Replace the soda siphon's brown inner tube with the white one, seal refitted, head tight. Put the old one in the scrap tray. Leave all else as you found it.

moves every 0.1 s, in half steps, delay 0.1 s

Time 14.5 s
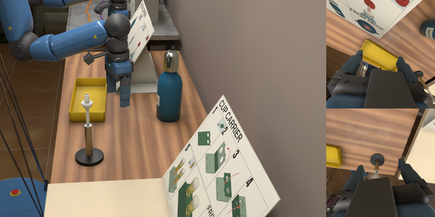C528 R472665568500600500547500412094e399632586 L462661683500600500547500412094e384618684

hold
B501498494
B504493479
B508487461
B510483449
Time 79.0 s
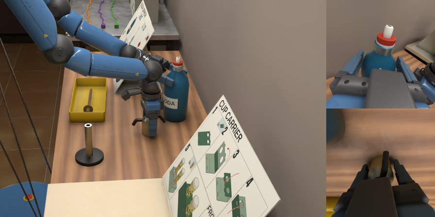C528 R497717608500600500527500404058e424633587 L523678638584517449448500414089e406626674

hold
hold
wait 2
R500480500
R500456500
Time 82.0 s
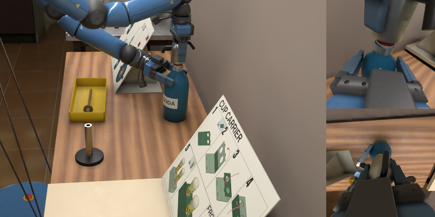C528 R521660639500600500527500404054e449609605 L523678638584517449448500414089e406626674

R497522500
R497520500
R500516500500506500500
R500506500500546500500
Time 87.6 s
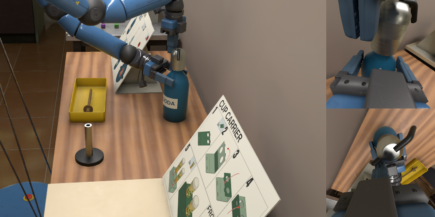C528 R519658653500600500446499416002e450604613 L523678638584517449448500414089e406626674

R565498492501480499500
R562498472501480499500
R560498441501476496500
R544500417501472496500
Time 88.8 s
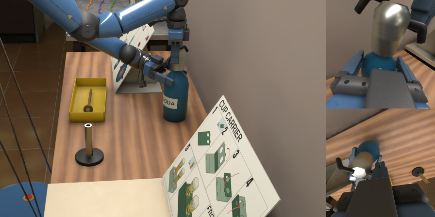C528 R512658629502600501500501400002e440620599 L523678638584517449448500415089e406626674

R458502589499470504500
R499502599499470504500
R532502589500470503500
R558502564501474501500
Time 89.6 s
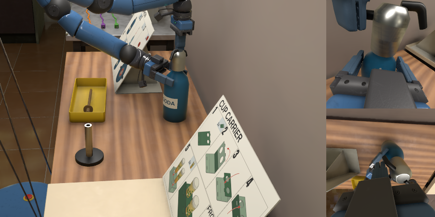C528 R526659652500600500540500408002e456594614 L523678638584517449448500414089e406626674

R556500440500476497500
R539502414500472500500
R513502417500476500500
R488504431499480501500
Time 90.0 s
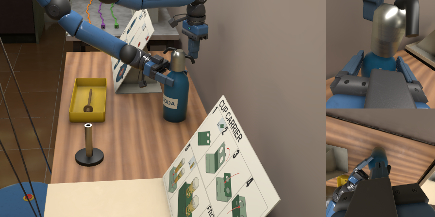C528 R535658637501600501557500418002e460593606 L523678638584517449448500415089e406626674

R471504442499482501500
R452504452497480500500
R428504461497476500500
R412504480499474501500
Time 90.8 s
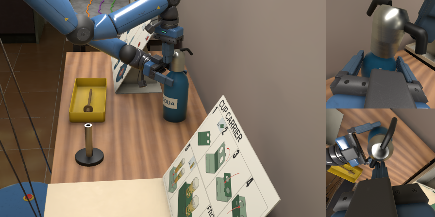C528 R508659635501600500583499445002e438621601 L523678638584517449448500415089e406626674

R512502598499470504500
R543500584501472501500
R555500555503478500500
R548484529501480499500
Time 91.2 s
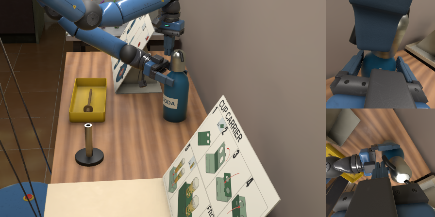C528 R515659652499600500593500463002e447608612 L523678638584517449448500415089e406626674

R527448510501478499500
R511430489501474499540
R509446452500472500540
R510472428500474500540
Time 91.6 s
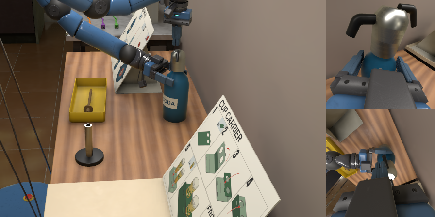C528 R519648649500600500598500482002e450604612 L523678638584517449448500414089e406626674

R510488434500480500540
R506496455500488500540
R503500480500494500537
hold
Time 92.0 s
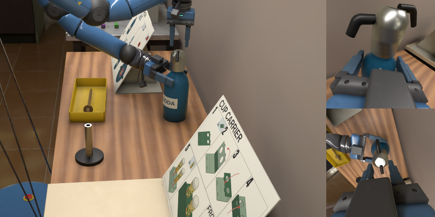C528 R521646639500600501600500492042e450607606 L523678638584517449448500414089e406626674

R499500501
hold
hold
hold
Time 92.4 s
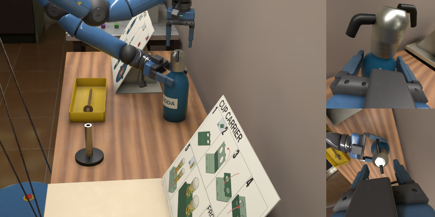C528 R521646639500600500600500492068e450607606 L523678638584517449448500414089e406626674

R500520500
R500542500
R499564499
R500574500
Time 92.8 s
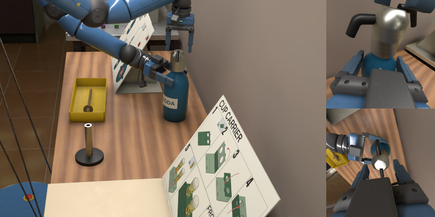C528 R521655639500600500600500492068e449609606 L523678638584517449448500414089e406626674

R500566500
R499546499
R500524500
R500506500
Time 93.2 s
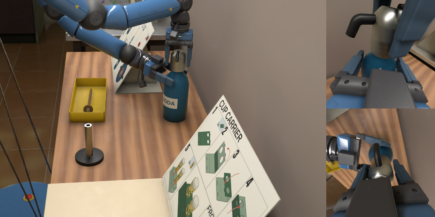C528 R520666639500600500600500492068e448610605 L523678638585517449449500414089e406626674

hold
R500500500500500500478
R500500500
hold
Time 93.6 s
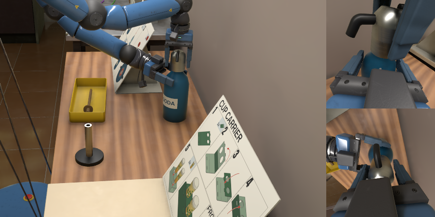C528 R520666639500600500600500492068e448610605 L523678638585517449449500414089e406626674

hold
hold
hold
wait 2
R500500500500536500500
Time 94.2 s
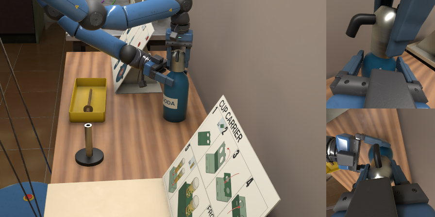C528 R520666639500600500600500492054e448610605 L523678638585517449449500414089e406626674

R500500500500572500500
R500500500500584500500
R500500500500586500500
R500500500500586500500
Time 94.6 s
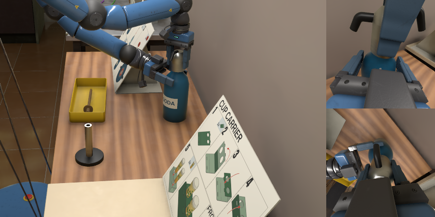C528 R520666639500600500578500438054e448610605 L523678638584517449448500414089e406626674

R500500500500586500500
R500500500500580500500
R500500500500566500500
R500500500500540500500
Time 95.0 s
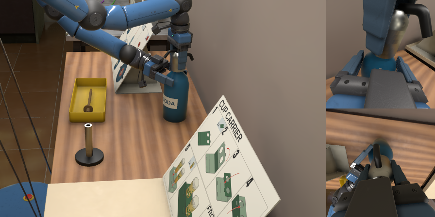C528 R520666639500600500531500405054e448610605 L523678638584517449448500414088e406626674

hold
hold
L499502499501498501500
hold
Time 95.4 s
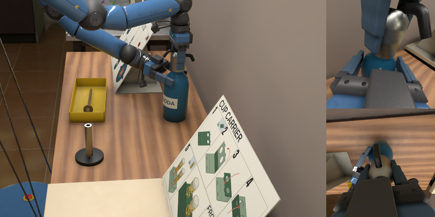C528 R520666639500600500526500403054e448610605 L523678638584517449448500415088e406626674

hold
R500500500500548500500
R500500500500586500500
R500500500500562500500
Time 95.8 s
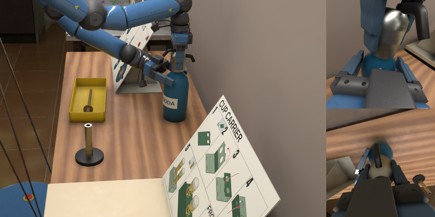C528 R520666639500600500495500400054e448610605 L523678638584517448447500415088e406626674

R500500500500526500500 L500502500
hold
hold
R500500500500528500500
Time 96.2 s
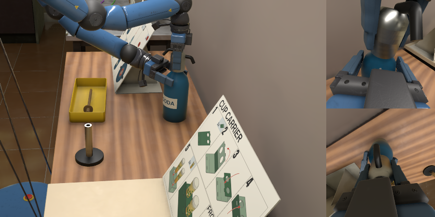C528 R520666639500600500487500401054e448610605 L523678638583517447446500416088e407626674

R500500500500546500500
R501500501500538500500
L500506503
hold
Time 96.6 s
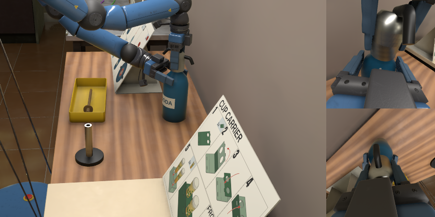C528 R520666639500600500468500405054e448610605 L523677637583517447446500416086e407625674

hold
L499514501501494501490
L499518501
L499524501
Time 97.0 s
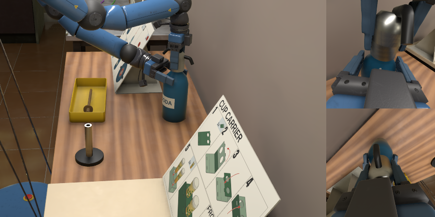C528 R520666639500600500467500405054e448610605 L523677637584516448447500415085e407625674

R506500500500510500500 L499528501
R506500500500528500500
R506500500500548500500
R506500500500560500500
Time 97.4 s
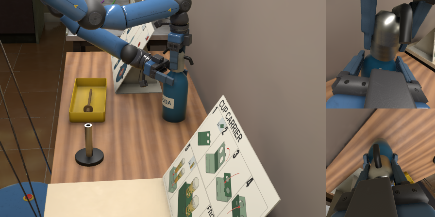C528 R520666639500600500455500411055e448610605 L523677637582514445444500417085e411623675

R506500500500562500500
R504500501500544500500
R506500500500524500500 L500530506
hold
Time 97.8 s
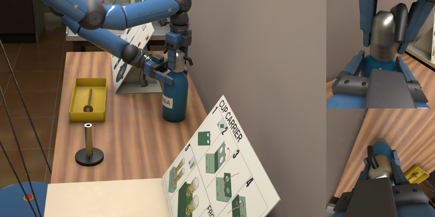C528 R520666639500600500436500423054e448610605 L523677637582514444444500417085e411623675

R506500500500514500490
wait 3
R508500500
R510500501
hold
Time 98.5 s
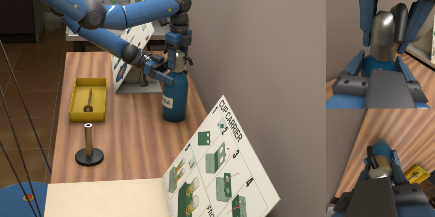C528 R520666639500600500435500424053e448610605 L523677637582514444444500417085e411623675

hold
L499516504503488506510
L499504504
L499502504
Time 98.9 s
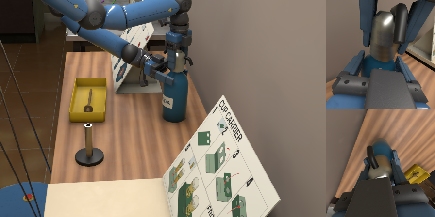C528 R520666639500600500435499424053e448610606 L524677637582516445444500417085e409625675

R507500499500518500500 L496500504501488504500
R501502499500538497500 L489494508
R500502497500562497500 L477492514
R500502497497576500500 L459490524
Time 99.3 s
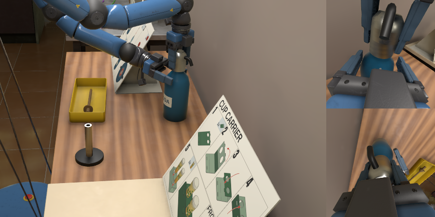C528 R522666640501600500416501446053e449610605 L521677639584518449448500415094e401630675

R499502499500572503519 L445482532
R496500501501544501500 L438478536
R497500500500516500500 L442474538
L456478527
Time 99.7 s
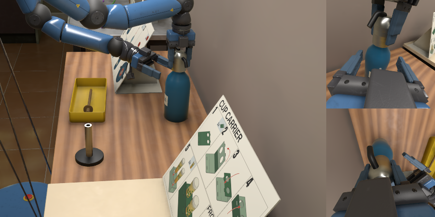C528 R522666639500600500402500479056e449609606 L508673647584518449448500414094e382638678

L473486515
L487494504
L499498501
R500502500
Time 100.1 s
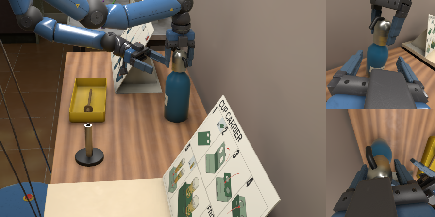C528 R521666639500600500402500479072e449609606 L504671649584518449448500414094e378639679

hold
hold
hold
hold
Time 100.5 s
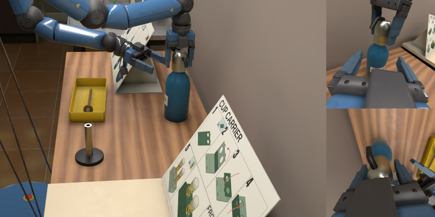C528 R521666639500600500402500479072e449609606 L505671649584518449448500414094e378639679

hold
hold
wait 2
R494500500 L499500501
hold
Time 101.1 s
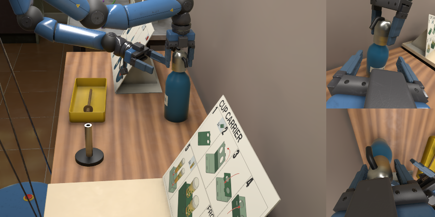C528 R521666639500600500402500479072e449609606 L505671649584518449448500414094e378639679

R496500499
hold
R500498500
hold
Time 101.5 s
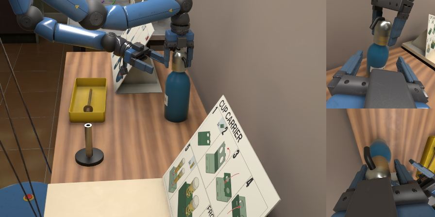C528 R520666639500600500402500479072e448610605 L504671649584518449448500414094e378639679

R499492501
R499478501
R500458500
R500436500501500499500
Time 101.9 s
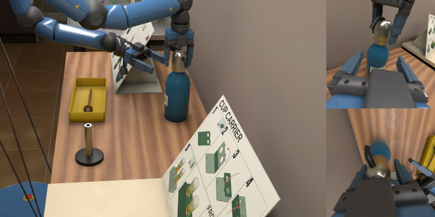C528 R520663639500600500402500479072e448610606 L505671649584518449448500414094e378639679

R500422500501500496500
R499418499503500494500
R499430499503500494500
R499452499501500496500
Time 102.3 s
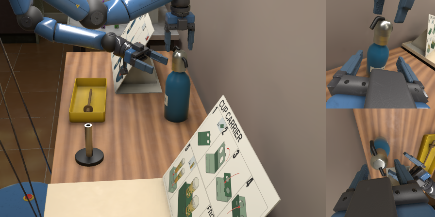C528 R520646639503600502402504479072e449609606 L504671649584518449448500414094e378639679

R500472500500500497500
hold
hold
hold
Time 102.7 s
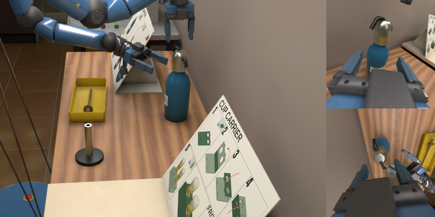C528 R521641639505600502402506479072e449609606 L504671649584518449448500414094e378639679

hold
hold
hold
hold
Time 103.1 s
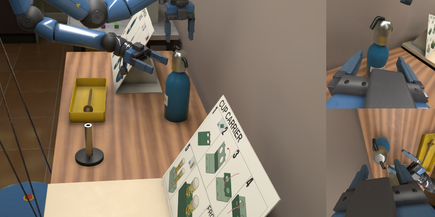C528 R521641639505600502402506479072e449609606 L504671649584518449448500414094e378639679

hold
hold
hold
hold
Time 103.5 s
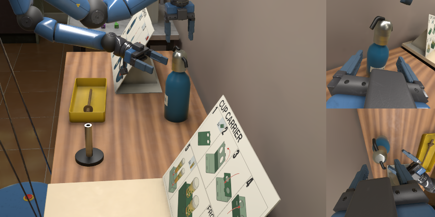C528 R521641639505600502402506479072e449609606 L505671649584518449448500414094e378639679

done
